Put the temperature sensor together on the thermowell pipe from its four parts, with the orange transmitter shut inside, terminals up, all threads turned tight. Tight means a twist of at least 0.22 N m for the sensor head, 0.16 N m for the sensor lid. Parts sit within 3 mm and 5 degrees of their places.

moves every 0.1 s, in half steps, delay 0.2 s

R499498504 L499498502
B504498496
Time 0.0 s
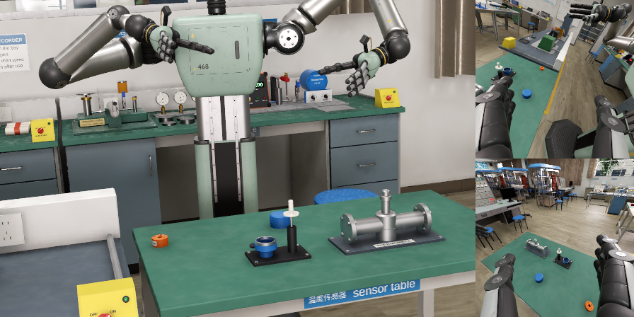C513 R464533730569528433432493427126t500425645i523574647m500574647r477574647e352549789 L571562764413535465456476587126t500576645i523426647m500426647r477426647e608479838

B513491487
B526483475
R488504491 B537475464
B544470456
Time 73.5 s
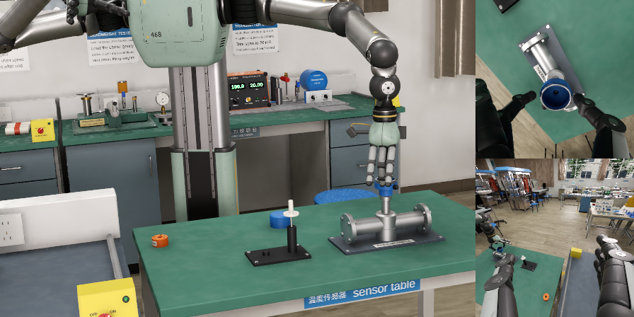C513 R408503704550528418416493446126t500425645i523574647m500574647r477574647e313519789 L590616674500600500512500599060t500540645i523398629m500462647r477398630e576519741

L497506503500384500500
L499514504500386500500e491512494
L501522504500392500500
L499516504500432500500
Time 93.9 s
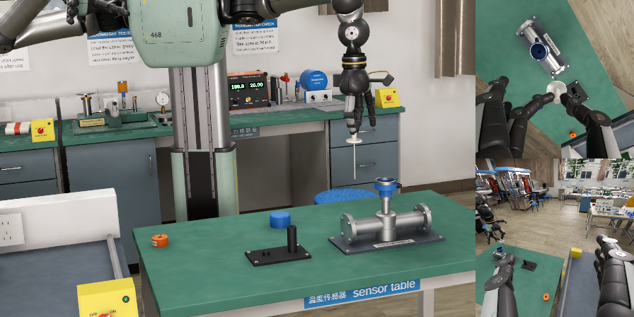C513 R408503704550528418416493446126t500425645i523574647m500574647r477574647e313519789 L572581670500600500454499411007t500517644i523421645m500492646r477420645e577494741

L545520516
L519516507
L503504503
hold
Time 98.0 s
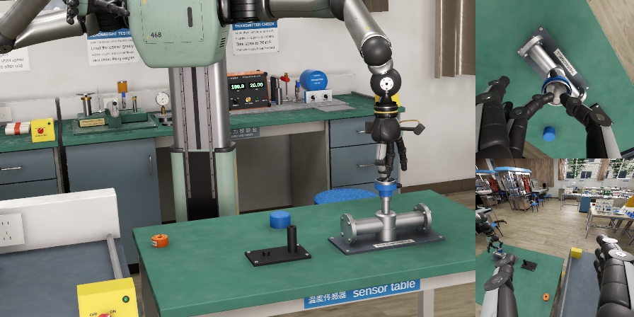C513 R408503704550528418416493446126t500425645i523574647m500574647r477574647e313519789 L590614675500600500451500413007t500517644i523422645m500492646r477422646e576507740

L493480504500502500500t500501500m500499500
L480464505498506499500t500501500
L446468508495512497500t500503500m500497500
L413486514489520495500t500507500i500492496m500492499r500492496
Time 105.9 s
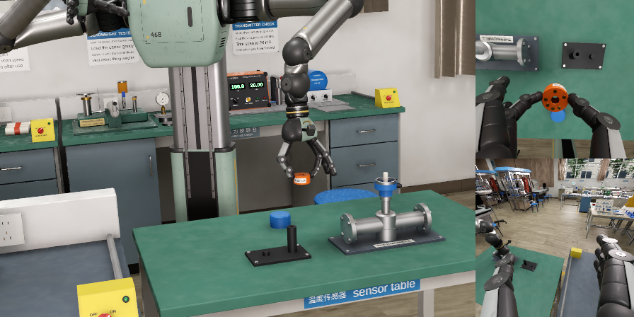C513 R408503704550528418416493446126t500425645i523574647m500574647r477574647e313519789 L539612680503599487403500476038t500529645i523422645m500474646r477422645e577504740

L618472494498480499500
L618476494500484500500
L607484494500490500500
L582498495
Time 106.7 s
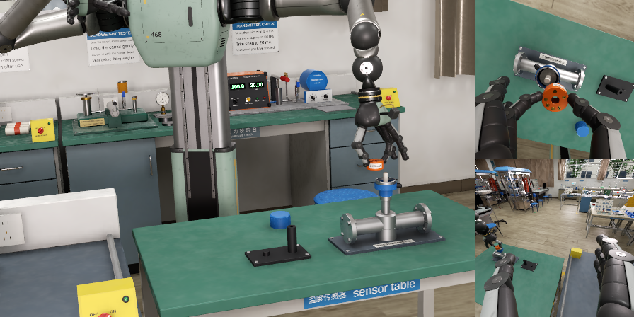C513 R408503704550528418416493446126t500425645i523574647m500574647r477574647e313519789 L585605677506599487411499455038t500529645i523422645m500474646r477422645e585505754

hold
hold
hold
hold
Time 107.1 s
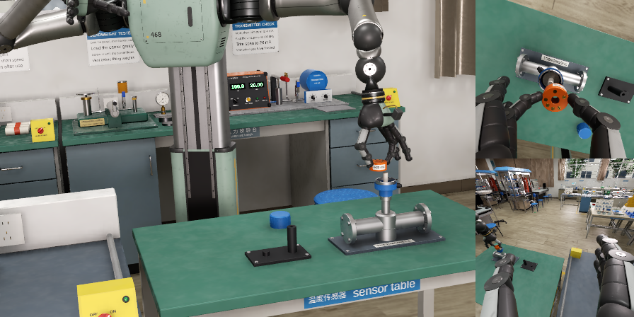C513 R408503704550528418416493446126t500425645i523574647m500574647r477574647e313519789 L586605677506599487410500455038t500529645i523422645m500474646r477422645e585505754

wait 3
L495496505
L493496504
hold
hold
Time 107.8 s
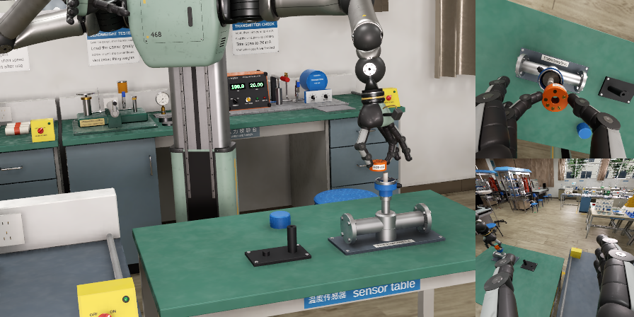C513 R408503704550528418416493446126t500425645i523574647m500574647r477574647e313519789 L586605677506599487410500455038t500529645i523422645m500474646r477422645e585505754

L502498501
L517500492
L529506483
L522524487
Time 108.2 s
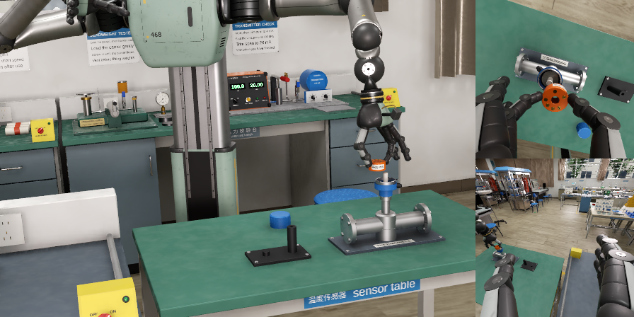C513 R408503704550528418416493446126t500425645i523574647m500574647r477574647e313519789 L585605677506599487410500455038t500529645i523422645m500474646r477422645e585505754

L505540495
L499540502
L497528503
L497514505
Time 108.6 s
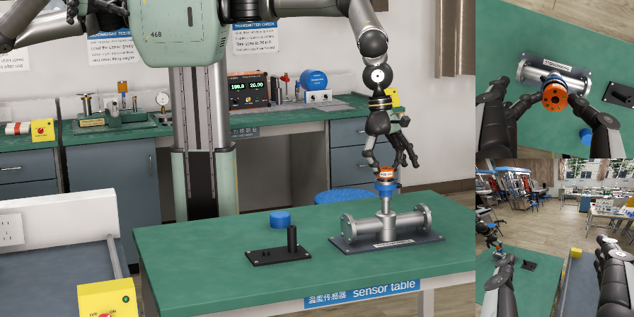C513 R408503704550529418416493446126t500425645i523574647m500574647r477574647e313519789 L590611674506599487410500455038t500529645i523422645m500474646r477422645e583506749

L497500503498500499500
hold
hold
L498502501499496502500t500490498m500515496
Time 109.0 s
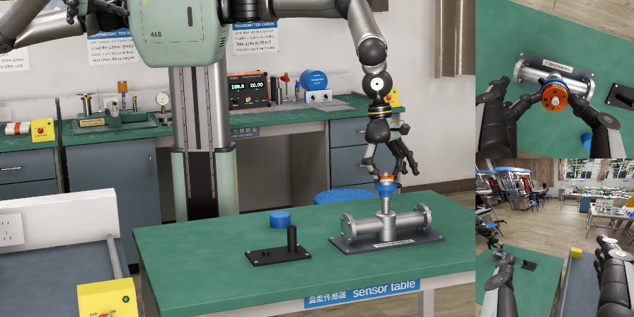C513 R408503704550528418416493446126t500425645i523574647m500574647r477574647e313519789 L590615674507599486411500455038t500529644i523422645m500474646r477422645e582507749

L498502501499494502500t500497499m500505499
L497500503t500501500m500500501
L497498503500496500500m500499500
L496478501499490502500t500501500
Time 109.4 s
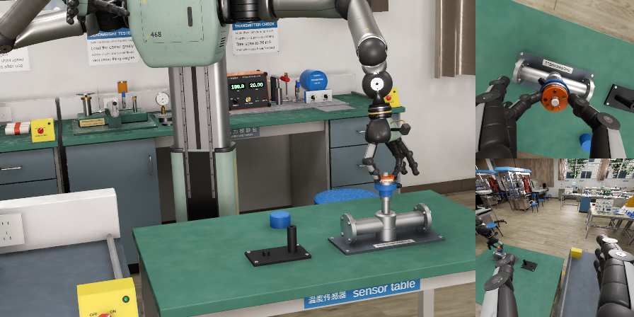C513 R408503704550528418416493446126t500425645i523574647m500574647r477574647e313519789 L590615674507599486412499453039t500529645i523422645m500473646r477422645e582507748

L487456494497480503500t500501500
L465438491491456504500t500503500m500498500e507478512
L439432494484432504500t500507500i500492496m500494500r500492496
L421452510479418507500t500510500i500486492m500490500r500486492
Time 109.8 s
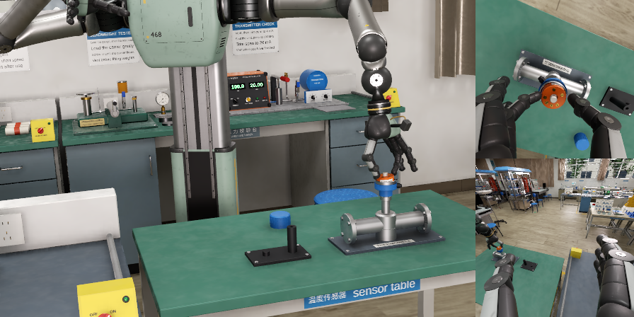C513 R408503704550529418416493446126t500425645i523574647m500574647r477574647e313519789 L588609672507599486418497443042t500531645i523422645m500471646r477422645e584505750

L414482527475412510500t500512500i500483489m500488500r500486492
L416506533473408516500t500513500i500487491m500487500r500487491
L421518539475406522500t500510500i500489492m500490500r500488491
L426528542478404527500r500490493
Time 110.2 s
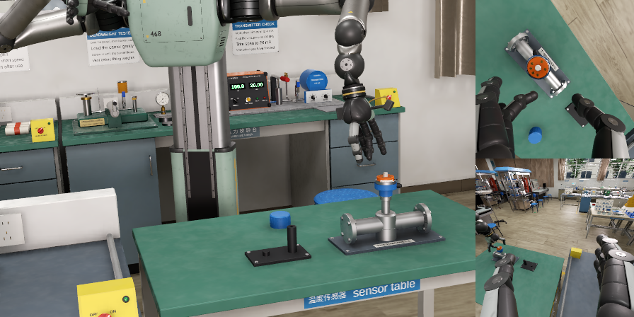C513 R407503704550528418416493446126t500425645i523574647m500574647r477574647e313519790 L574601674512596477459484410058t500539645i523411639m500463646r477411639e586504756

L428534545481402532500i500494496m500497500
L434536546485402533500
L436538547486400536500
L438540545486402536500r500498498e491506479
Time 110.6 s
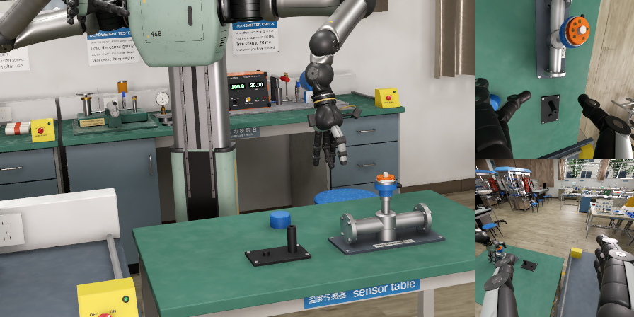C513 R408503704550528418416493446126t500425645i523574647m500574647r477574647e313519790 L558607682514594470530467411077t500548645i523399631m500453646r477398630e587507758

L440542546489402534500i500498498
L442542545497406534500
L448546548505410535500
L453546543513416528500
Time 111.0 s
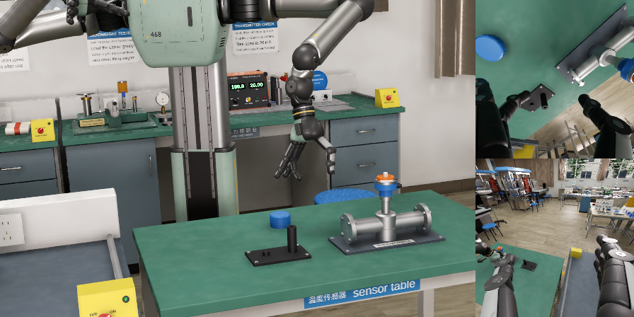C513 R408503704550528418416493446126t500425645i523574647m500574647r477574647e313519789 L544616691511594469589476461078t500548645i523399631m500453646r477399631e585509754

L454546541520420524500
L455548544525424521500e464518451
L456552546526428517500
L460558549520440510500
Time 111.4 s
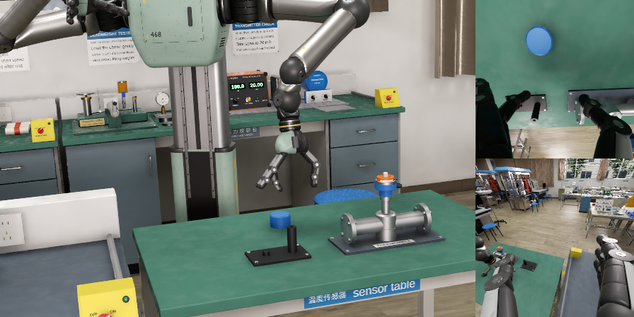C513 R408503704550528418416493446126t500425645i523574647m500574647r477574647e313519789 L533626701506598483597498523078t500548645i523399631m500453646r477399631e580513746

L466560551511458505500
L478550542503478503500
L495534528
L500516515500500500500
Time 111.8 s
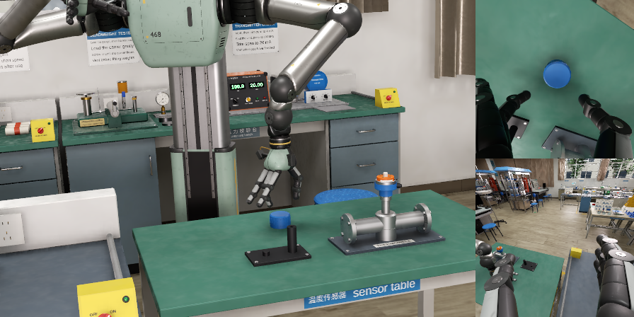C513 R407503704550528418416494446126t500425645i523574647m500574647r477574647e313519789 L524639711501600499578500562078t500548645i523399631m500453646r477399631e573519738

hold
hold
hold
hold
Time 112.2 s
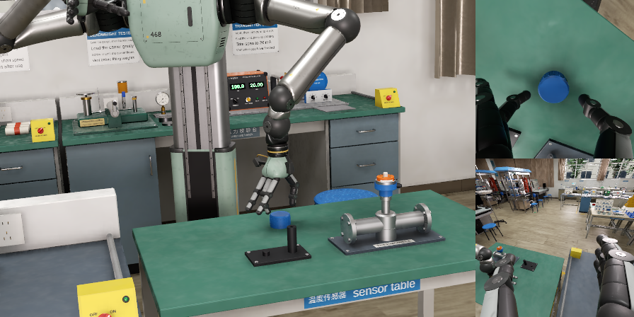C513 R408503704550528418416493446126t500425645i523574647m500574647r477574647e313519789 L523644715500600500576500565078t500548645i523399631m500453646r477399631e573522738

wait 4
L502500501
hold
hold
L501498502
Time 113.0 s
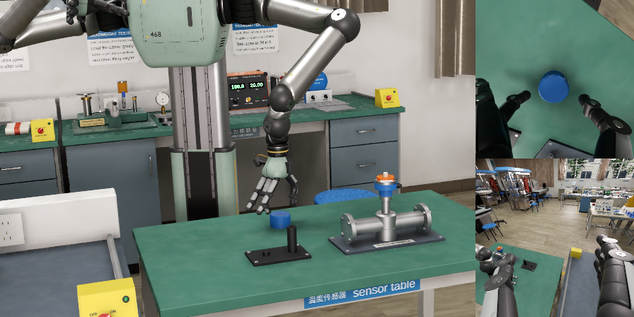C513 R407503704550528418416493446126t500425645i523574647m500574647r477574647e313519789 L523644715500600500577500564078t500548645i523399631m500453646r477399631e573522738

hold
L499500502t500499500i500498498m500502500r500498498
L495510503t500495500m500505500
L493522504
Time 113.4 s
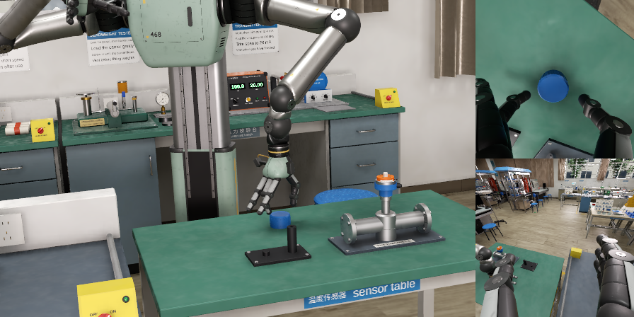C513 R407503704550528418416494446126t500425645i523574647m500574647r477574647e313519789 L523644715500600500576500564078t500548645i523399631m500453646r477399631e573522738

L493528504i500498498m500505500
L495528503t500497500m500505500
L498520501t500495500m500505500
L500512500499500502500m500505500
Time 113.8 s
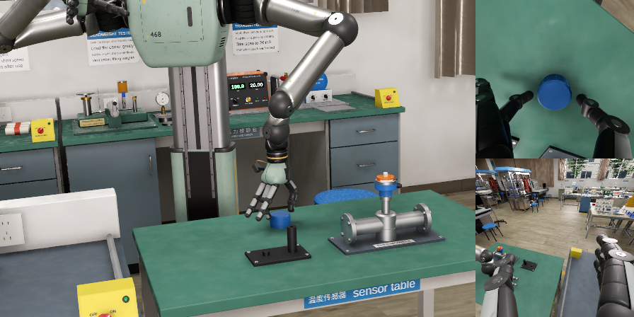C513 R407503704550528418416494446126t500425645i523574647m500574647r477574647e313519789 L522650715500600500576500564067t500544645i523400631m500459646r477400631e570525737

L499506502t500495500m500505500
L501502502500500500500t500495500m500505500
L499500502t500495500m500505500
Lt500495500m500500501
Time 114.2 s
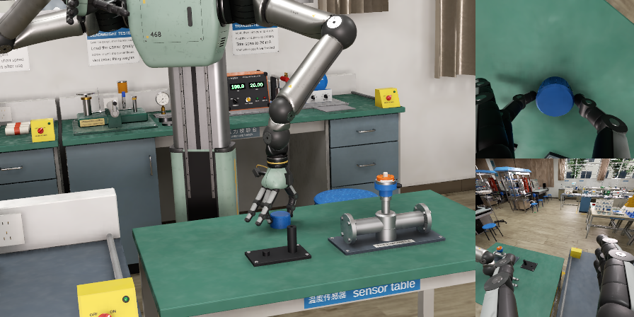C513 R407503704550528418416493446126t500425645i523574647m500574647r477574647e313519789 L522652715500600500577500564058t500540645i523400631m500464646r477400631e570526736

Lt500497500i500498498m500505500r500498498
Lt500492499i500501500m500514497r500501500
Lt500487498i500503503m500524494r500504503
Lt500485497i500505504m500524493r500506504
L501494502t500483497i500505504m500524494r500505504
L507476498500492500500i500506504r500503502
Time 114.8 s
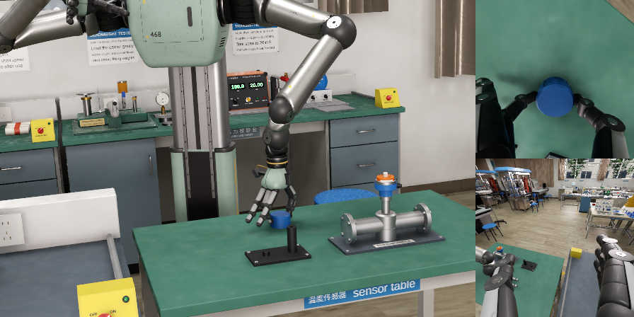C513 R407503704550528418416494446126t500425645i523574647m500574647r477574647e313519789 L522652715500600500577500564053t500537645i523403634m500467646r477404635e570526736

L517454492500480500500e518470509
L541432480500460500500i500504503r500501500
L563420465500442500500i500505503r500503502
L575420458500426500500r500505503
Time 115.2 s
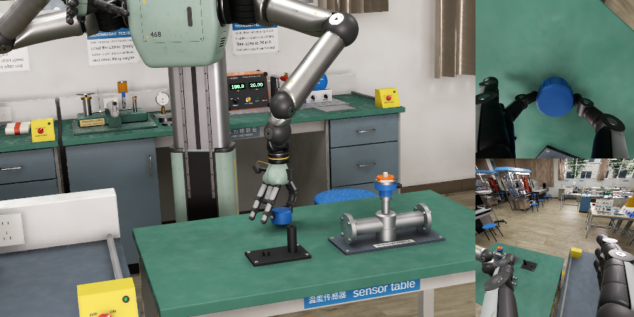C513 R407503704550528418416494446126t500425645i523574647m500574647r477574647e313519789 L524647714500600500572500570052t500537645i523410639m500467646r477410640e572523738

L583420452500414500500i500502501r500505503
L588422449501406498500i500502501r500502501
L591424448502402499500i500503501r500502501
L592426444500400500500
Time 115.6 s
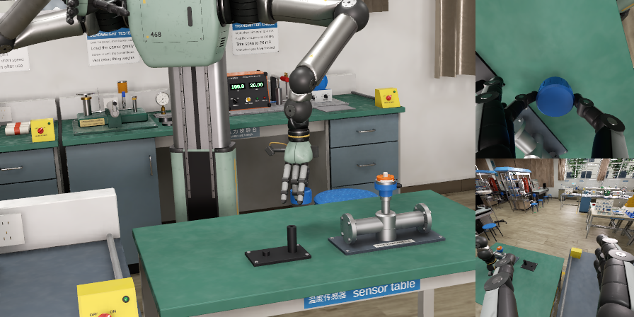C513 R408503704550528418416493446126t500425645i523574647m500574647r477574647e313519789 L539630705499600499526501596052t500537645i523414642m500467646r477415642e581514748

L593430446501404498500i500503502r500502501
L596432445501408498500i500504502r500502501
L596436445501416498500e494486484
L593446446501432498500i500501500r500502501e487486478
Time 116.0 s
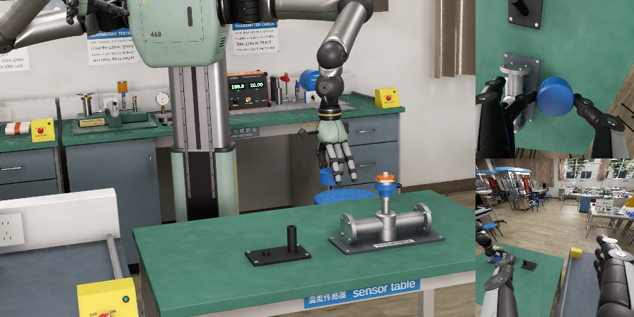C513 R408503704550528418416493446126t500425645i523574647m500574647r477574647e313519789 L560615693500600500455500589052t500537645i523417643m500467646r477416643e585510753

L586456449498450499500i500501500
L569478461499472498500i500502501
L544500477501490498500
L522506489
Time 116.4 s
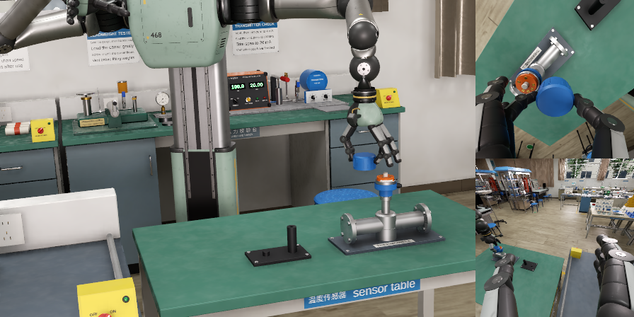C513 R408503704550529418416493446126t500425645i523574647m500574647r477574647e313519789 L580603681499600500416499554052t500537645i523420644m500467646r477418644e583507750

hold
L499498504499502498500
hold
hold
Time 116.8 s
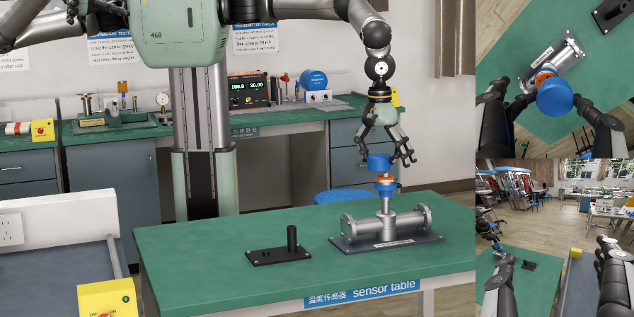C513 R408503704550529418416493446126t500425645i523574647m500574647r477574647e313519789 L587604678499600500414499551052t500537645i523422645m500467646r477419644e581508746

hold
L498498501
hold
hold
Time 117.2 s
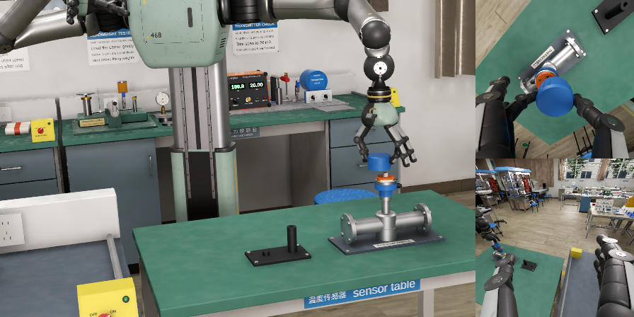C513 R408503704550528418416493446126t500425645i523574647m500574647r477574647e313519789 L587604678500600500414500551052t500537645i523422646m500467646r477419644e581508747

hold
hold
hold
L497496503
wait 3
L511506490
L522518479
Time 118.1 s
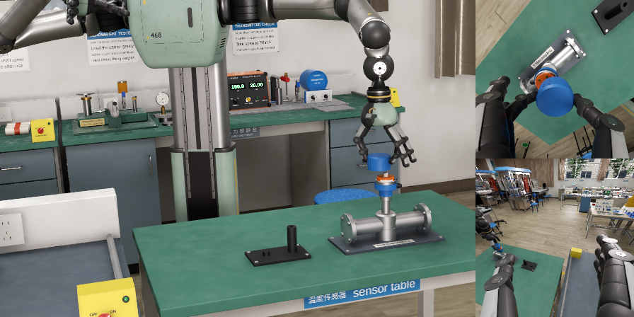C513 R408503704550528418416493446126t500425645i523574647m500574647r477574647e313519789 L586604678500600500414500551052t500537645i523422646m500467646r477419644e581508747

L517526482
L505526491
L500520500
L497516503
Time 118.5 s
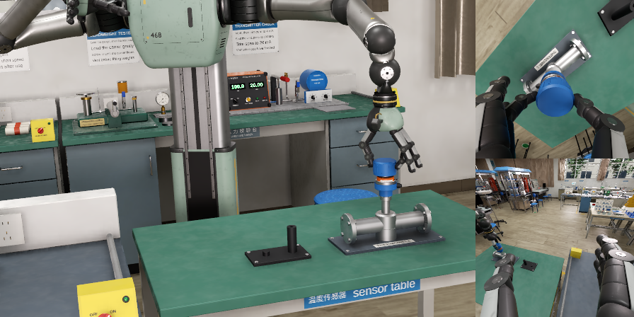C513 R408503704550528418416493446126t500425645i523574647m500574647r477574647e313519789 L590608674500600500414500551052t500537645i523422646m500467646r477419644e578510742

hold
L499502504
hold
L499502504500500500500
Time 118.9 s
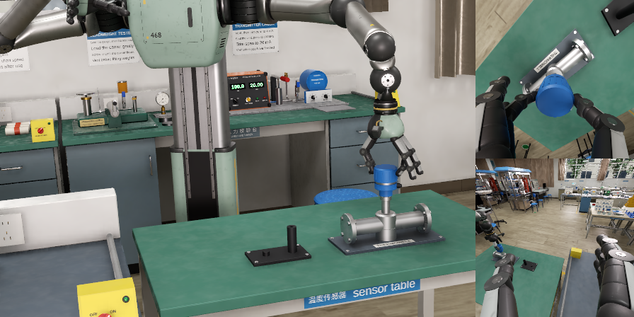C513 R408503705550528418416493446126t500425645i523574647m500574647r477574647e313519789 L590611674500600500414500551052t500536645i523422646m500466647r477419644e577512741

L499502504500504500500
L499500502500520500500
L499500502500542500500
L499500502500572500500
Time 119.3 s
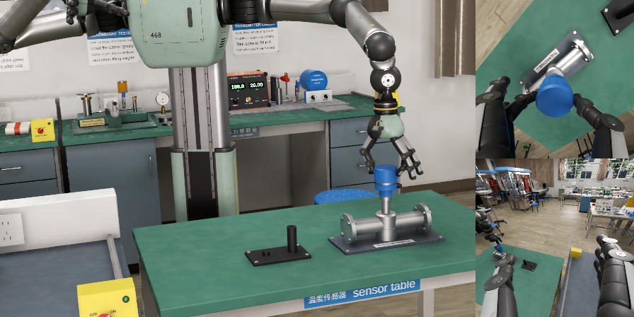C513 R407503704550528418416494446126t500425645i523574647m500574647r477574647e313519789 L590611674500600500415500552052t500536645i523422646m500466646r477419644e577512741

L499500502500596500500e494492492
L499500502498608499500
L499498502498608499500
L500498500500606500500
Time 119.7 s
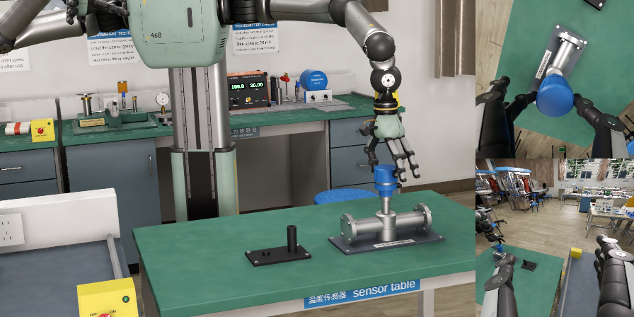C513 R407503704550528418416493446126t500425645i523574647m500574647r477574647e313519789 L590611674499600500449499586052t500536645i523422646m500467646r477419644e576510740

L500500500500608500500e490490489
L500498500498608499500
L500498500498608499500
L500498500500610500500
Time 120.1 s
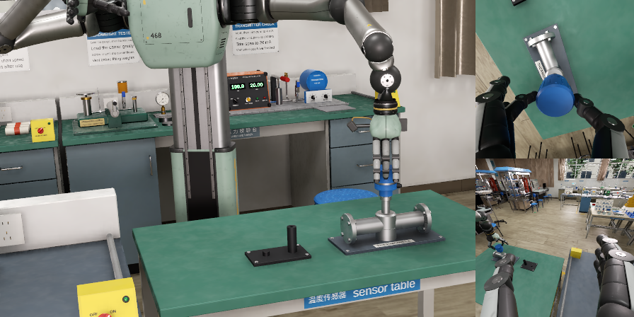C513 R408503704550528418416493446126t500425645i523574647m500574647r477574647e313519789 L589611674499600500527500596052t500536645i523422646m500467647r477419644e576509740

L498498499500606500500
L498498499498608501500
L498498499498606501500
L498498499500608500500
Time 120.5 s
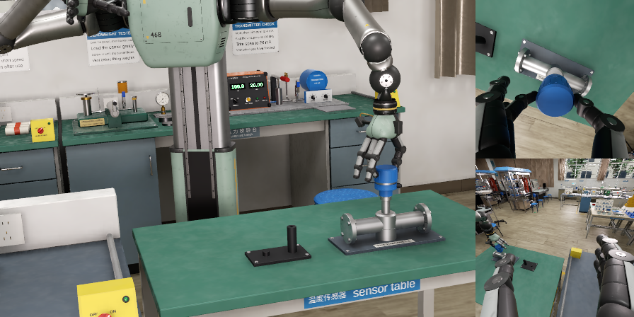C513 R408503704550528418416493446126t500425645i523574647m500574647r477574647e313519789 L589612674500600500592500539052t500536645i523422646m500467647r477419644e576506740

L498498499500608500500e493504496
L498498499499610502500
L498498501498608501500
L498498501498608499500e501502498
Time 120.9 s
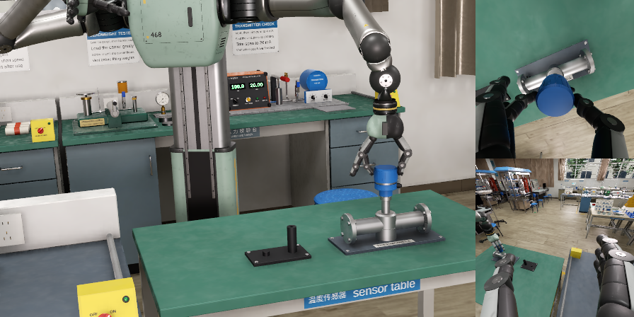C513 R408503704550528418416493446126t500425645i523574647m500574647r477574647e313519789 L589612674500600500595500470052t500536645i523422646m500467647r477419644e576506739

L498498501500608500500
L498500501500608500500e497508495
L496498501500608500500
L498498501500608500500
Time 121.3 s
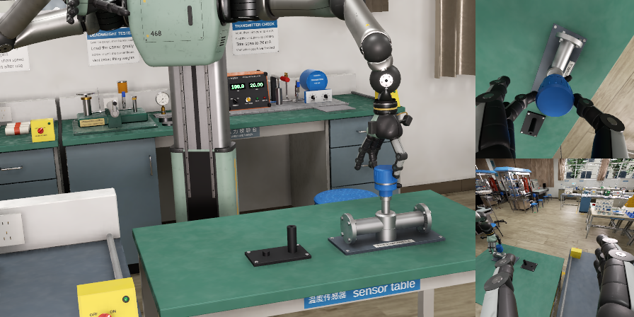C513 R408503704550528418416493446126t500425645i523574647m500574647r477574647e313519790 L590612674500600500545500411052t500536645i523422646m500466647r477419644e576506740

L498500501499606502500
L497498503499606502500e497504495
L497498503500608500500
L497498503500608500500
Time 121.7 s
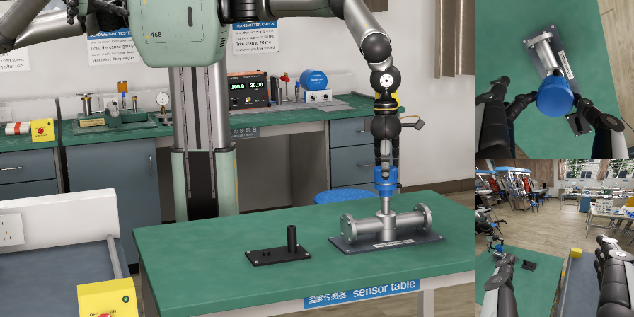C513 R408503704550528418416493446126t500425645i523574647m500574647r477574647e313519789 L590612674500600500467499405052t500536645i523422646m500466647r477419644e576506740

L499498502500602500500
L499498504500564500500
L499498504
hold
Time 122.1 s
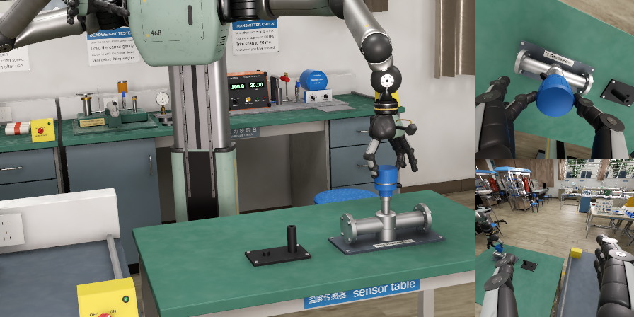C513 R408503704550528418416493446126t500425645i523574647m500574647r477574647e313519790 L590612674499600500410499457052t500536645i523422646m500466647r477419644e576505739

L499498504500500500500
hold
Lt500488498m500519496r500501500
L499498504501504498500t500496499m500507499
L499498504501508498500t500501500m500499500r500499500
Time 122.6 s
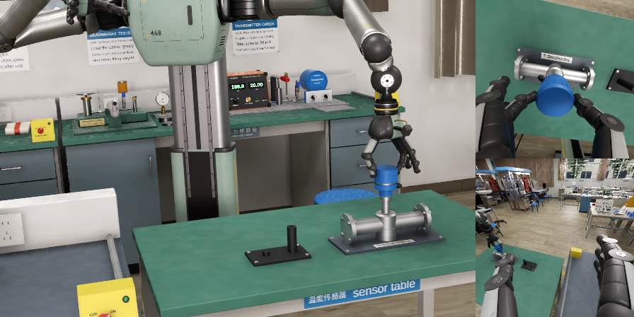C513 R408503704550528418416493446126t500425645i523574647m500574647r477574647e313519790 L590612674499600500406499466052t500536645i523422646m500466647r477419644e576505739

Lr500499500
L499498504500496500500m500499500
L499496504500472500500t500501500
L499494502500444500500t500503500m500497500
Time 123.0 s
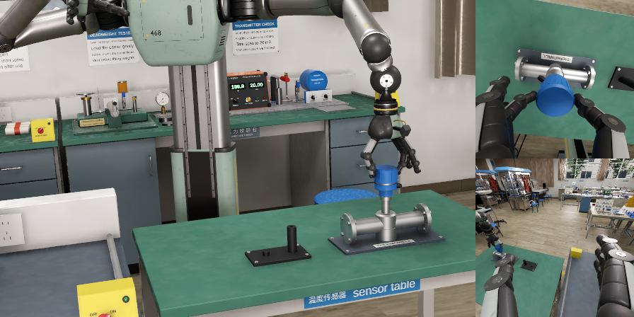C513 R408503704550528418416493446126t500425645i523574647m500574647r477574647e313519790 L590612674500600500405500468056t500538645i523422646m500464647r477418644e576505739

L498494501498416499500t500507500i500492496m500493500r500493496
L497496503498398499500t500507500i500486492m500494500r500489493
L497498503500390500500t500503500i500486492r500488493
L498498501500386500500i500487491r500489492
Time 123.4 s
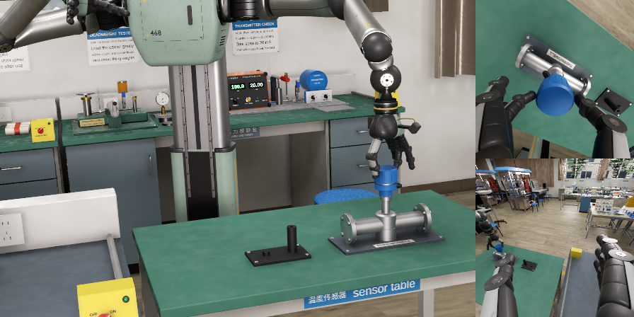C513 R408503704550528418416493446126t500425645i523574647m500574647r477574647e313519790 L590611674500600500431500428064t500542645i523419644m500460647r477415642e576506740

L498498501500384500500i500488491r500490492
L495496503500386500500i500490492r500492493
L497496503500388500500r500494495
L497498503500386500500e497504497
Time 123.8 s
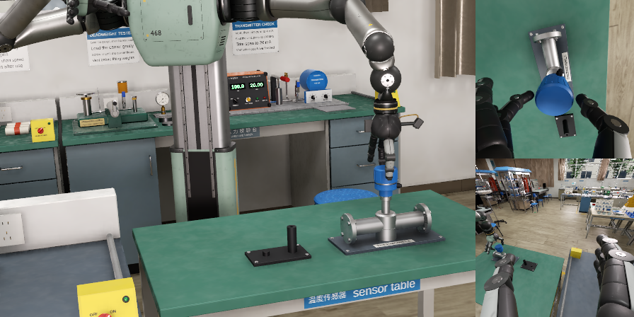C513 R408503704550528418416493446126t500425645i523574647m500574647r477574647e313519790 L590611674500600500509500400068t500544645i523402633m500458647r477402633e577509740

L497498503500384500500
L496496501500386500500i500499499
L497498503502386501500
L498498501502388501500
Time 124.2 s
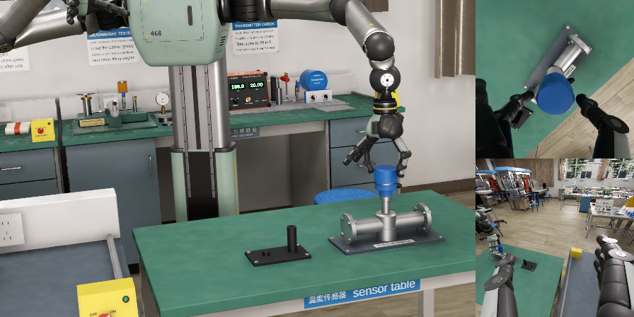C513 R408503704550528418416493446126t500425645i523574647m500574647r477574647e313519790 L589611674500600499582500442068t500544645i523398630m500458647r477397629e577510741

L499498502501388498500
L499498502501384498500
L497498503500384500500
L497498503500386500500
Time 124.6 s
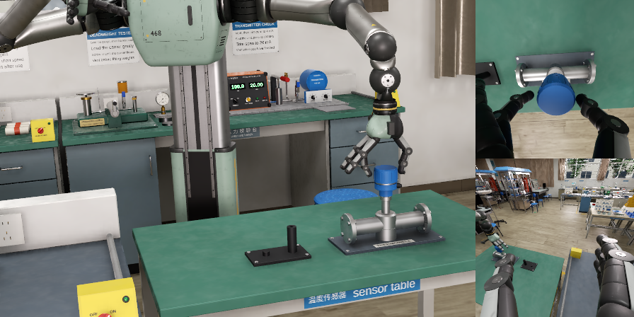C513 R408503704550528418416493446126t500425645i523574647m500574647r477574647e313519790 L589611674500600500597500524068t500544645i523398629m500458647r477397629e577513741

L499498504500386500500e497504497
L499498502500388500500
L498496501500388500500
L497498503500388500500
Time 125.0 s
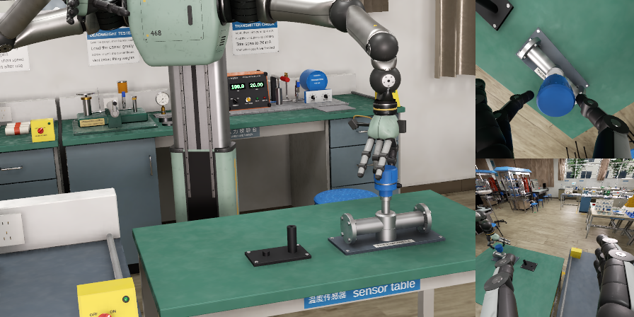C513 R408503704550528418416493446126t500425645i523574647m500574647r477574647e313518790 L590611674500600500535500594068t500544645i523398629m500458647r477397629e576514741

L499498504500388500500
L499498504500384500500
L499498504501386498500
L499498504502394499500
